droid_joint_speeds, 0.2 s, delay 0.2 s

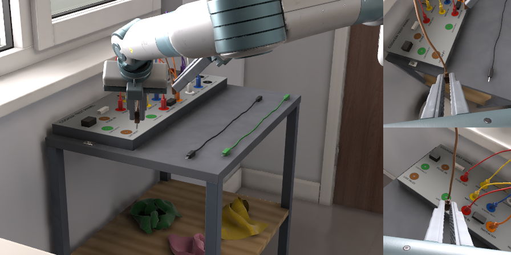R joints 80 14 -100 115 31 -78 83, 613 96 899, 64 27 -72, 44 -89 5, 11. L joints 91 72 -108 107 109 -40 -43, 595 340 903, 31 -54 -78, -89 -44 -5, 11. Torso joints 698. Base. Camera -83 1503 1394, 39 -84 -36, -90 -43 1

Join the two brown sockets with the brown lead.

[-0.05, -0.24, 0.05, -0.85, 0.05, 0.53, -0.26, 1.00, -0.28, -0.32, 0.14, -0.30, 0.30, 0.29, -0.22, 1.00, 0.004, 0.000, 0.000, 0.00]
